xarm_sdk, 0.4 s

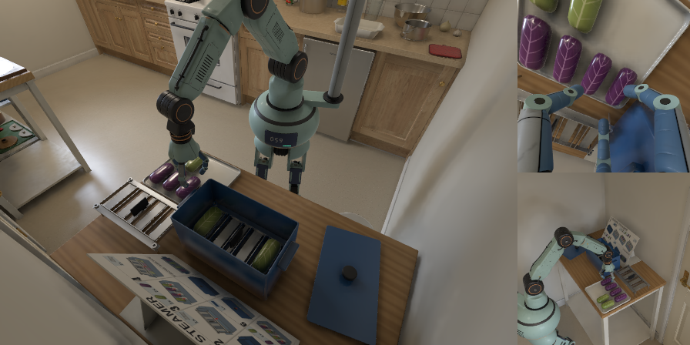R 453 -276 108, 4 -3 -100, 43 90 -1, 66, tips 0 -41 147, 36 21 147, -36 21 147. Base. Camera 1013 41 750, -68 -10 -72, -15 99 0
arm.set_servo_cartesian([453.1, -275.6, 107.6, -179.3, 2.8, 154.4])
arm.set_gripper_position(398)
arm.move_thumb(0.0, -41.5, 146.7)
arm.move_index(35.6, 20.7, 146.5)
arm.move_middle(-35.6, 20.5, 146.8)
base.move(0.0, 0.0, 0.0)

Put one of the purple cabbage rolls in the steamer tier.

arm.set_servo_cartesian([442.0, -289.5, 79.5, -178.5, -0.1, 154.4])
arm.set_gripper_position(400)
arm.move_thumb(0.0, -41.2, 146.8)
arm.move_index(35.7, 20.9, 146.5)
arm.move_middle(-35.8, 20.7, 146.8)
base.move(-0.2, 0.0, 0.0)
